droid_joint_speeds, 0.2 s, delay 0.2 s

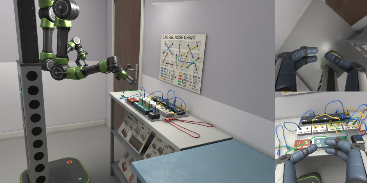R joints 43 -14 121 58 -92 49, 465 -373 1025, 73 -13 -67, -16 -99 1, 16, tips 0 -17 130, 12 16 131, -12 16 131. L joints 26 -14 140 27 -109 100, 358 340 1058, 11 33 -94, 48 -84 -24, 16, tips 0 17 130, 12 -16 131, -12 -16 130. Torso joints 744. Base. Camera -301 -1566 1334, 54 80 -24, 83 -55 3

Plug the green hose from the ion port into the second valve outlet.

[-0.12, -0.03, 0.01, -0.18, -0.16, -0.91, 0.87, 0.000, 0.000, 0.000, 0.000, 0.000, 0.000, 0.000, 0.000, 0.000, 0.00, 0.00, 0.00, 0.00, 0.00, 0.00, 0.87, 0.000, 0.000, 0.000, 0.000, 0.000, 0.000, 0.000, 0.000, 0.000, 0.000, 0.000, 0.000, 0.00]
